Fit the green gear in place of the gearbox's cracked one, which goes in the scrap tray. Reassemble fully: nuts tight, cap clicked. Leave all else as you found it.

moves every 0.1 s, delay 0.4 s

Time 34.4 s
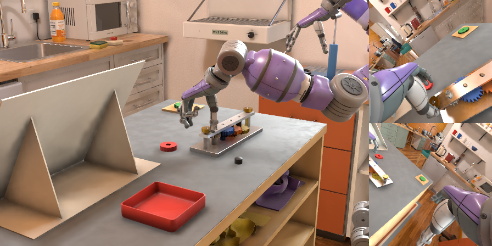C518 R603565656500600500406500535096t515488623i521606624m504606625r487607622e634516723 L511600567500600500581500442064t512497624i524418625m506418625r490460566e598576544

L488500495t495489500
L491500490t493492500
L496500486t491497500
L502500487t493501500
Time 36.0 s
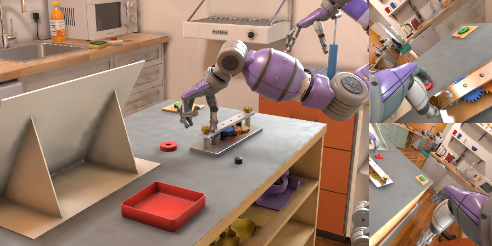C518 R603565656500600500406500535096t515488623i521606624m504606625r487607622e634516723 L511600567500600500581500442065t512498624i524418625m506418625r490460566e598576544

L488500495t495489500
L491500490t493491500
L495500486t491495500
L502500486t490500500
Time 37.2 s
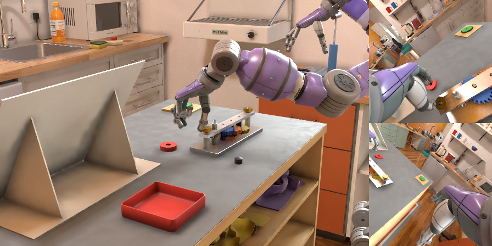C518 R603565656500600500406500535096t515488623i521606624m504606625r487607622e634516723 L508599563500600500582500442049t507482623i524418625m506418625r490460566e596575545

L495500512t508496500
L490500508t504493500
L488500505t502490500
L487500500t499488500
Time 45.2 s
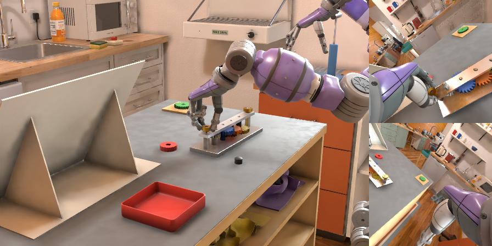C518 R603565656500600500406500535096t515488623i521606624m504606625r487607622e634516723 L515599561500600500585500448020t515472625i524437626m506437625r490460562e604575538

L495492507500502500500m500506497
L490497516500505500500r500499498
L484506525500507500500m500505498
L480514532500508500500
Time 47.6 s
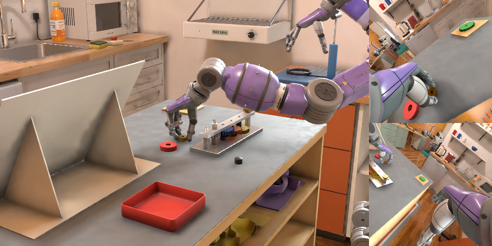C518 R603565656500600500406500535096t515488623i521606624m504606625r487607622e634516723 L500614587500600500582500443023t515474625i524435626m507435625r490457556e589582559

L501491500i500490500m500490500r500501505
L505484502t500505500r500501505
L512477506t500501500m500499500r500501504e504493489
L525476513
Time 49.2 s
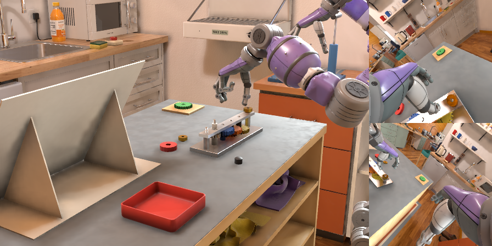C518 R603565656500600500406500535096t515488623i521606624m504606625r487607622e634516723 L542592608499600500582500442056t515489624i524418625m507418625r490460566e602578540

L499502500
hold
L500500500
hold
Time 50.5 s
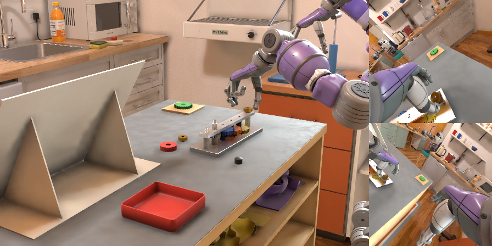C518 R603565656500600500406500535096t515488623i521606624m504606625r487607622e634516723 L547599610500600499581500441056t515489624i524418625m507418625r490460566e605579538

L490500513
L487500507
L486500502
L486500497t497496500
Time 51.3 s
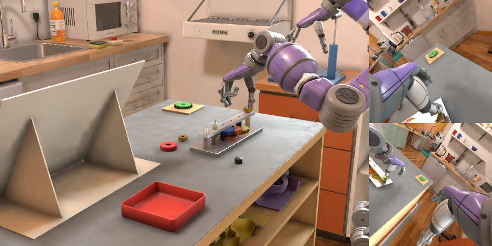C518 R603565656500600500406500535096t515488623i521606624m504606625r487607622e634516723 L541600617500600500581500442059t522492624i524418625m507418625r490460566e598584546

L507502487t491507500
L511500491t495510500
L512500496t500509500
L511500501t503506500
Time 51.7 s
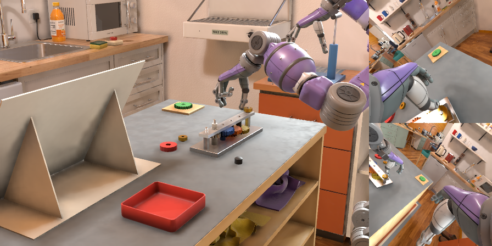C518 R603565656500600500406500535096t515488623i521606624m504606625r487607622e634516723 L539600612500600500581500442047t513480624i524418625m507418625r490460566e600582544

L511500505t505504500
L508500509t505502500
L504500512t507499500
L498499512t506497500
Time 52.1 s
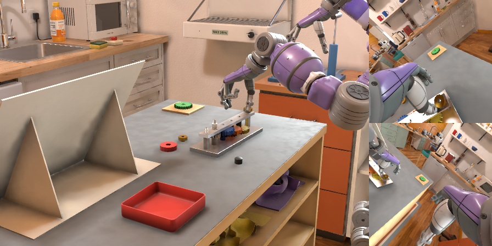C518 R603565656500600500406500535096t515488623i521606624m504606625r487607622e634516723 L543600610499600499581500441058t508490624i524418625m507418625r490460566e603580540

L494499511t506494500
L491500509t504491500
L488500505t501490500
L486500499t499489500
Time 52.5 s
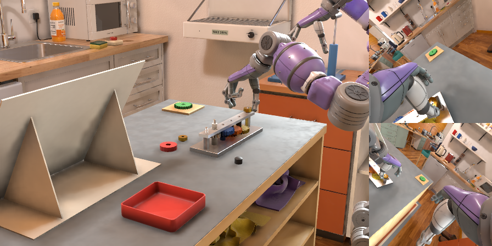C518 R603565656500600500406500535096t515488623i521606624m504606625r487607622e634516723 L545600614500600499581500441064t513497624i524418625m507418625r490460566e602581542

L486500494t496490500
L490500489t493493500
L495500486500500500500t491498500
L501500485t491503501
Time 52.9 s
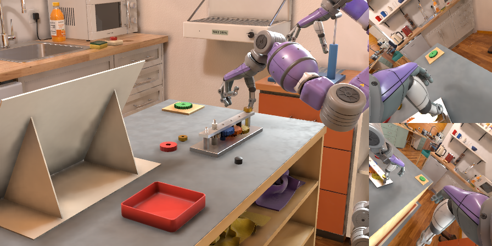C518 R603565656500600500406500535096t515488623i521606624m504606625r487607622e634516723 L541600617500600500581500441057t522490624i524418625m507418625r490460566e598583546

L506501488t494506501
L510501491t495510501
L512501496t499513501
L513501500t503514501
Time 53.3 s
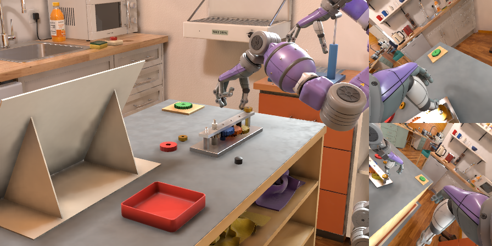C518 R603565656500600500406500535096t515488623i521606624m504606625r487607622e634516723 L539599612500600500581500442045t516478623i524418625m507418625r490460566e600582544

L512500505t506512500
L509500509t508508500
L504500512t509503500
L499499512t506499500
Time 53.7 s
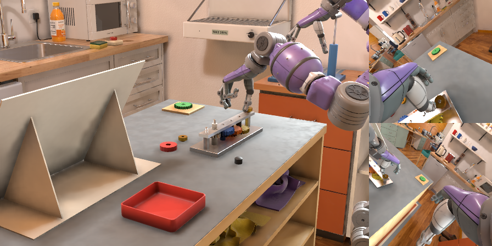C518 R603565656500600500406500535096t515488623i521606624m504606625r487607622e634516723 L543600610500600500581500442054t507487624i524418625m507418625r490460566e603580540

L495499511t504497500
L491500508t502495500
L488500504t500494500
L487500499t498492500
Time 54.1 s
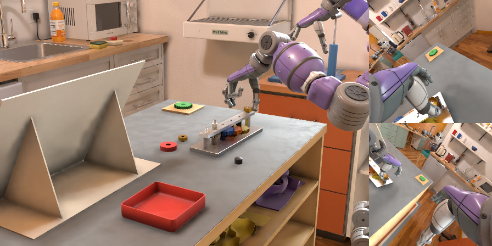C518 R603565656500600500406500535096t515488623i521606624m504606625r487607622e634516723 L545599614500600500581500441064t516496624i524418625m507418625r490460566e601582542

L488501494t495493500
L491500489t492493500
L494500485t490494500
L500501484t487500500
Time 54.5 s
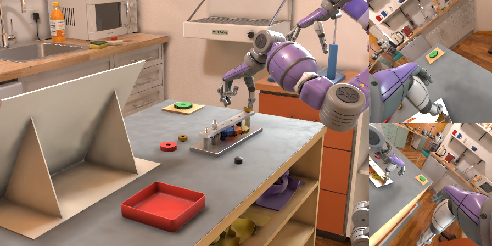C518 R603565656500600500406500535096t515488623i521606624m504606625r487607622e634516723 L541599617500600500581500442060t523493624i524418625m507418625r490460566e598583546

L506501487t489505500
L511501491t491510501
L513501495t495513501
L513500500t500513501
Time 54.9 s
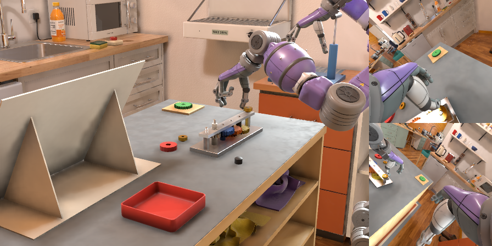C518 R603565656500600500406500535096t515488623i521606624m504606625r487607622e634516723 L539599613500600500581500442046t518478623i524418625m507418625r490460566e600582544

L512500505t504511501
L509500509t507508501
L504500511t508503500
L499500512t507499500
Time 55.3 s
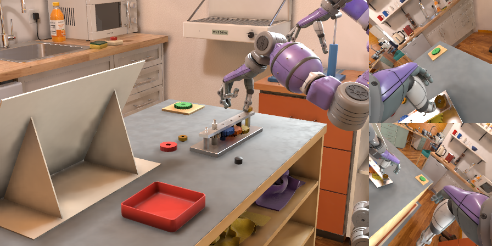C518 R603565656500600500406500535096t515488623i521606624m504606625r487607622e634516723 L543599610500600500581500442054t506487624i524418625m507418625r490460566e603580540

L495500511t505496500
L491500508t503493500
L488500505t502491500
L486500499t500489500
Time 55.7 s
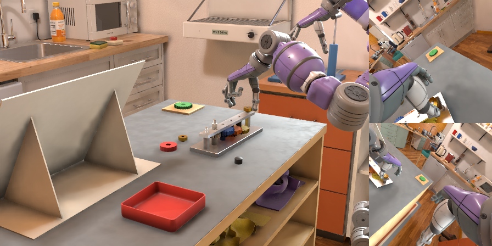C518 R603565656500600500406500535096t515488623i521606624m504606625r487607622e634516723 L545599614500600500581500442065t514497624i524418625m507418625r490460566e601582543

L487500494t496488500
L491500489t492490500
L495500485
L501500485t489500500
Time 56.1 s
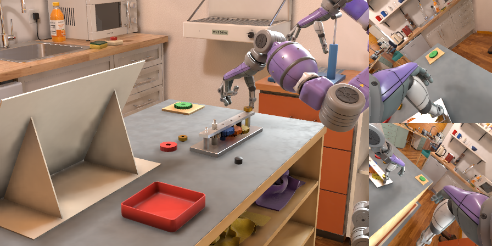C518 R603565656500600500406500535096t515488623i521606624m504606625r487607622e634516723 L541599617500600500581500442061t523494624i524418625m507418625r490460566e598583547

L506501486t491505500
L510501488t493510500
L514501490t497513501
L517500496t501513501
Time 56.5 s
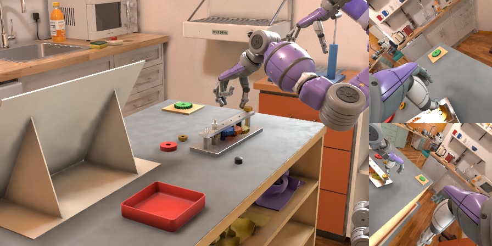C518 R603565656500600500406500535096t515488623i521606624m504606625r487607622e634516723 L539599613500600500581500442045t517477624i524418625m507418625r490460566e600582544

L518500502t503510501
L511500503t504502500
Lt504498500
hold
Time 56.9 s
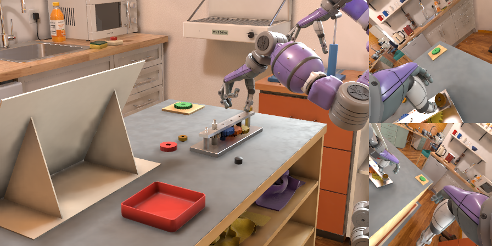C518 R603565656500600500406500535096t515488623i521606624m504606625r487607622e634516723 L544599609500600500581500442056t510488624i524418625m507418625r490460566e604580539

hold
L501500509
L500501517
L495500518501500500500
L490500513
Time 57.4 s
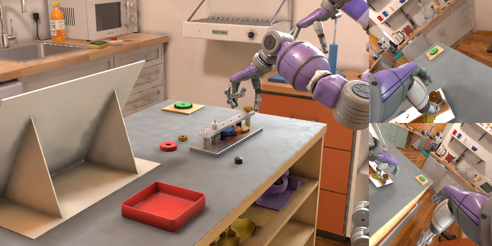C518 R603565656500600500406500535096t515488623i521606624m504606625r487607622e634516723 L547599610500600500581500442057t514489624i524418625m507418625r490460566e605579538

L487500507
L486500503
L486500498t498497500
L487500493t496496500
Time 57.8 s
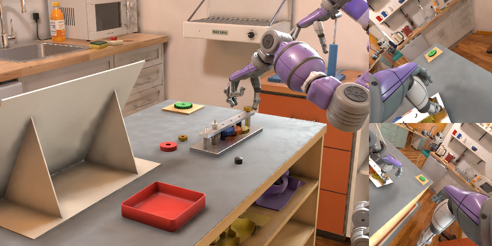C518 R603565656500600500406500535096t515488623i521606624m504606625r487607622e634516723 L546599616500600500581500442057t515489624i524418625m507418625r490460566e600583544

L491500488t493495500
L495500485t489497500
L501500485t489502500
L506501487t490507500
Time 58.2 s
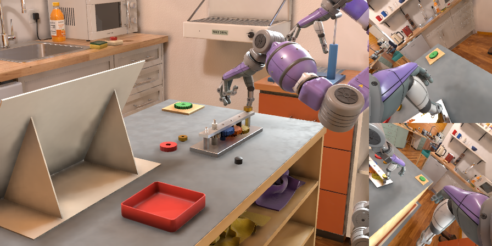C518 R603565656500600500406500535096t515488623i521606624m504606625r487607622e634516723 L541599617500600501581500442058t522491624i524418625m507418625r490460566e598584547

L511501491t494511500e510492487
L513501495t498513500
L513501501t502513500
L512500505t505511500
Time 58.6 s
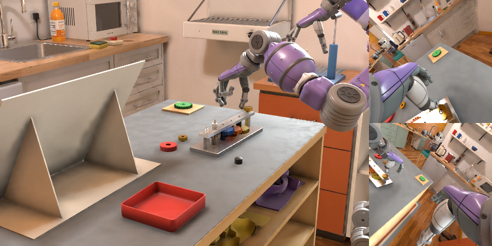C518 R603565656500600500406500535096t515488623i521606624m504606625r487607622e634516723 L539599612500600501581501442046t513478624i524418625m507418625r490460566e601582543

L509500509t508507501
L505500512t509502501
L499500512t507498501
L495500511t505495501
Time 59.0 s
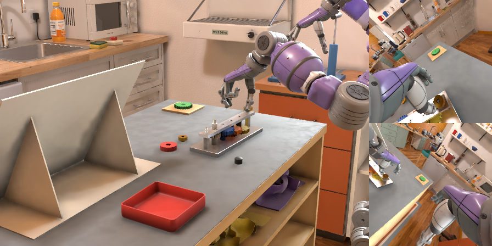C518 R603565656500600500406500535096t515488623i521606624m504606625r487607622e634516723 L544599611500600500581501442058t506491623i524418625m507418625r490460566e603580540

L491500508t503494500
L489500504t501492500
L488500499t499493500
L488500494t496493500
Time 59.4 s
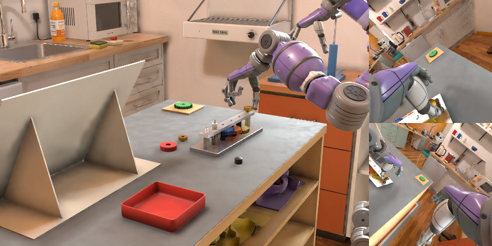C518 R603565656500600500406500535096t515488623i521606624m504606625r487607622e634516723 L545599615500600500581500442064t516497624i524418625m507418625r490460566e600582544

L491500489t493494500
L495500485t490496500
L501500485t489501500
L506501487t490506500
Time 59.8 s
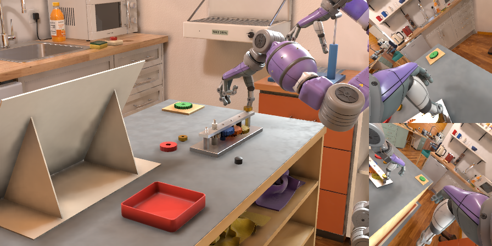C518 R603565656500600500406500535096t515488623i521606624m504606625r487607622e634516723 L541599617500600501581500442058t523491624i524418625m507418625r490460566e598583547

L510501491t492511500
L513501495t496514500
L514501501t501515500
L513501505t505512501
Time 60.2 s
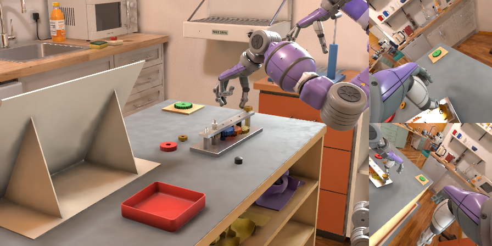C518 R603565656500600500406500535096t515488623i521606624m504606625r487607622e634516723 L539598612500600501581501442044t516477624i524418625m507418625r490460566e601581543

L510500509t508508501
L505500512t509503501
L499500512t506499500
L495500511t505496500
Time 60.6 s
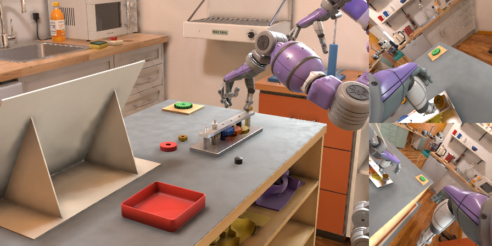C518 R603565656500600500406500535096t515488623i521606624m504606625r487607622e634516723 L544599611500600500581501442058t506490623i524418625m507418625r490460566e603580540

L491500508t503495500
L489500505t501492501
L487500499t499492501
L488500494t496492500
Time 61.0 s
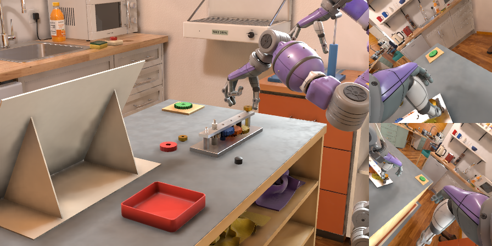C518 R603565656500600500406500535096t515488623i521606624m504606625r487607622e634516723 L545599615500600500581500442064t516497624i524418625m507418625r490460566e600582544

L491501489t493493500
L495501486t490496500
L501501485t489501500
L507501486t490506500
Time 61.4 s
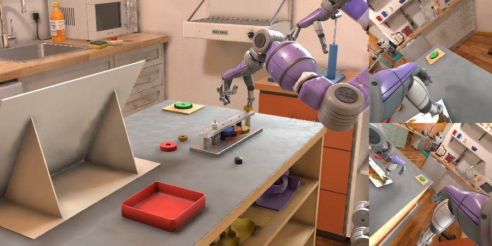C518 R603565656500600500406500535096t515488623i521606624m504606625r487607622e634516723 L541598617500600501581500442059t523491625i524418625m507418625r490460566e598583547

L511501488t493510500
L514501492t498512500
L517500498t502509500
L517501502t503505500
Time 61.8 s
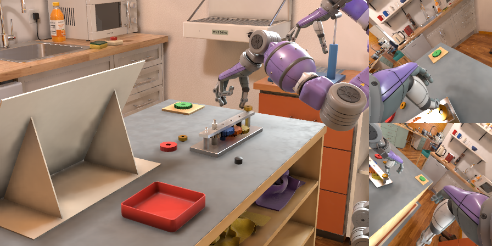C518 R603565656500600500406500535096t515488623i521606624m504606625r487607622e634516723 L539598612500600501581501442045t515478624i524418625m507418625r490460566e601581543

L511500502t504500500
L504500501t504498500
hold
hold
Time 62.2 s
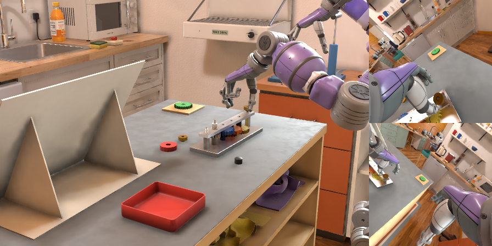C518 R603565656500600500406500535096t515488623i521606624m504606625r487607622e634516723 L545599610500600501581501442058t510490624i524418625m507418625r490460566e605579538

L504500497t501496500i500503500m500503500
L508499494499500499500t500494500i500505500m500505500
L507499496i500505500m500505500
Lt500495500i500505500m500505500
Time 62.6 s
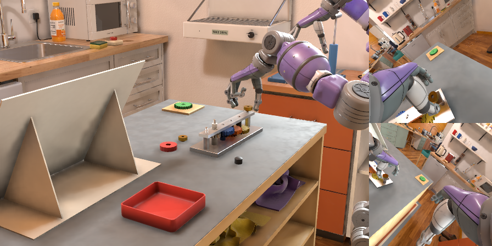C518 R603565656500600500406500535096t515488623i521606624m504606625r487607622e634516723 L547599610500600501581500442057t514489624i524418625m507418625r490460566e605579538

L500500500t500496500i500505500m500505500
Lt500496500i500505500m500505500
Lt500497500i500505500m500505500
Lt500497500i500505500m500505500
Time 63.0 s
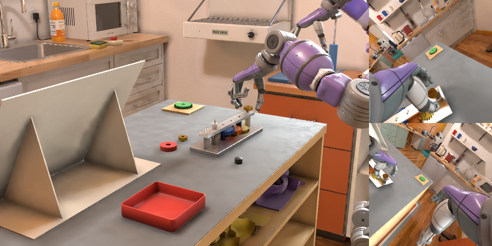C518 R603565656500600500406500535096t515488623i521606624m504606625r487607622e634516723 L550599608501600500581499442047t515484624i524423625m507422625r490460566e607578536

Lt500497500i500505500m500505500
Lt500496500i500505500m500505500
Li500505500m500505500
Lt500496500i500505500m500505500
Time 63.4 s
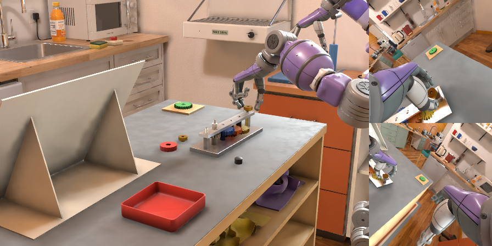C518 R603565656500600500406500535096t515488623i521606624m504606625r487607622e634516723 L550599608501600500581499442036t515480624i524429625m507429625r490460566e607578536

Lt500496500i500505500m500505500
Lt500496500i500505500m500501500
Lt500496500
Lt500497499i499502499m500503498
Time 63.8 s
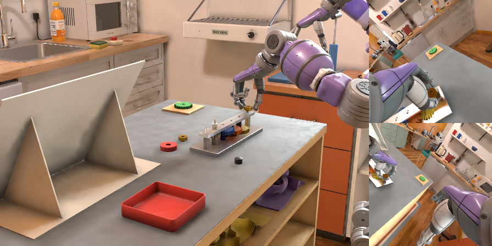C518 R603565656500600500406500535096t515488623i521606624m504606625r487607622e634516723 L549599608501600500581499442026t515476624i524435625m506435625r490460566e607578536

Lt501493498i499504498m500506497r500500497
Lm500506498
L500500500500499500500t501493499i499505499r500500497
L500500499500492500500r500500497
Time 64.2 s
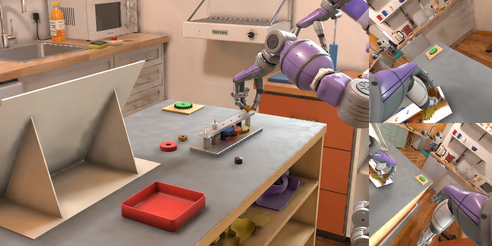C518 R603565656500600500406500535096t515488623i521606624m504606625r487607622e634516723 L549598608501600500581499442022t515474624i525438626m507436626r490460566e607578536

L500499499500485500500
L500498500500482500500r500500497
L500496500500482501500t500492498m499506498r500499497
L501493500500489501500t500490498i499506498
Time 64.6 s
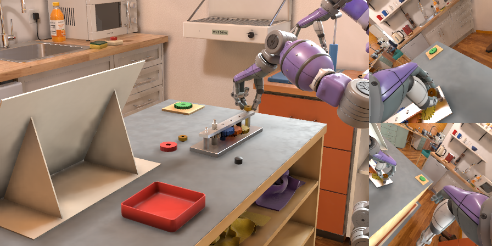C518 R603565656500600500406500535096t515488623i521606624m504606625r487607622e634516723 L549599608501600500582499443020t515473624i524439625m507437625r490460563e607578536

L500490501t500489497r500499497
L493491506499502499500t500491498i499505498r500499498
L485495511499505499500t500493498i499504499m500504499
L476504518500507500500r500499499
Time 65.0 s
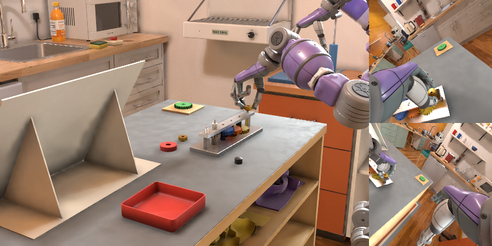C518 R603565656500600500406500535096t515488623i521606624m504606625r487607622e634516723 L549597608500600500594500466020t515473624i524439626m506438625r490459559e604579539

L469511524500508500500
L467516526500509500500t500492498
L468519525500509500500t500490498i499505498m500505498
L473526521500509501500t500489498
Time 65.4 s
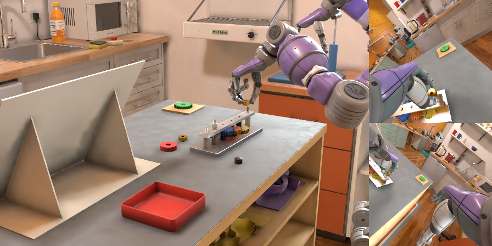C518 R603565656500600500406500535096t515488623i521606624m504606625r487607622e634516723 L545594612501600499593499462020t515473624i524439625m506438626r490458556e598581545

L481530515500509501500t501489497i499506498
L489528508500507501500e501508504
L495521503501504501500
L498513500501502500500m500506498
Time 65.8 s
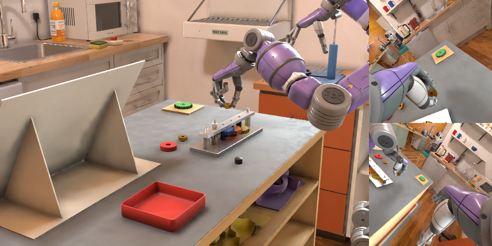C518 R603565656500600500406500535096t515488623i521606624m504606625r487607622e634516723 L531602623502600499587498450020t515473624i524439625m506438626r490457556e591587558

L500508500500501500500t500493499i499504499m500504499
hold
Lm500504498
hold
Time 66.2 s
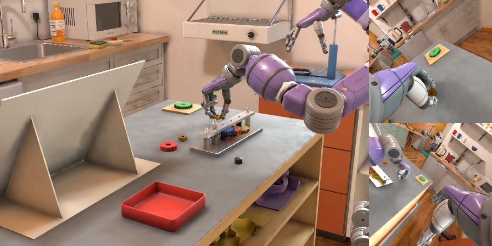C518 R603565656500600500406500535096t515488623i521606624m504606625r487607622e634516723 L527613626501600499582499443019t515473624i524439625m506438626r490457556e592590559

hold
L500501500t500496499i500502499m500502499
L500502500t500499500i500499500m500500501
Lt500501500m500499500
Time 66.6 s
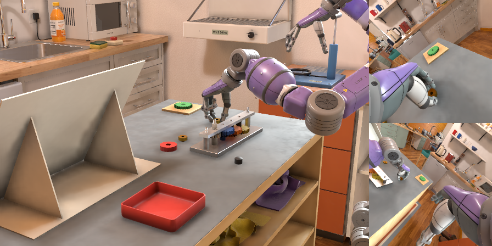C518 R603565656500600500406500535096t515488623i521606624m504606625r487607622e634516723 L527614626501600499582499442020t515473624i524439625m506438626r490457556e592590559

Lt500502500i500498500m500498500
Lt500502500i500498500m500498500
Lt500503500i500497500m500497500
L500499500t500507500i500490500m500490500r500501504
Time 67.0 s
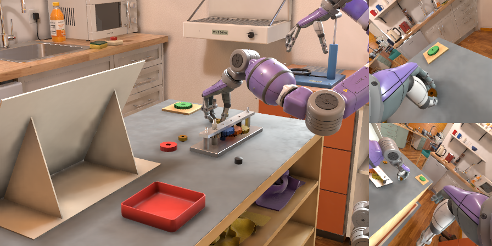C518 R603565656500600500406500535096t515488623i521606624m504606625r487607622e634516723 L527614626501600499582499442022t515474624i524438625m506437626r490457556e592590559

L500497500t500512500i500485500m500486500r500502506
L500494500i500486500m500487500r500503507
L500491499t500505500i500492500r500501505
L500482496m500497499r500500504
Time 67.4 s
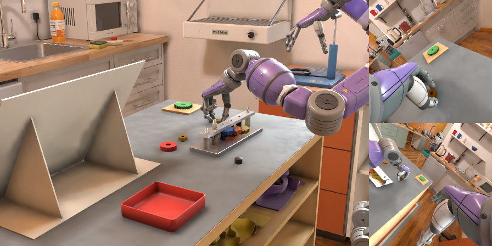C518 R603565656500600500406500535096t515488623i521606624m504606625r487607622e634516723 L527614626501600499582499442027t515477624i524435625m506434626r490457556e592590559

L501474490
L504473475r500500502
L506475459
L508479449
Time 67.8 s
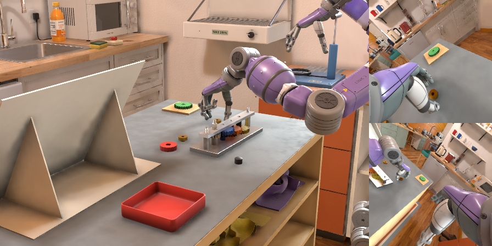C518 R603565656500600500406500535096t515488623i521606624m504606625r487607622e634516723 L527611626501600499582499442052t515487625i524420626m506420626r490460564e591588559

L508484447501501500500
L508487445
L508489448500500500500
L506496459
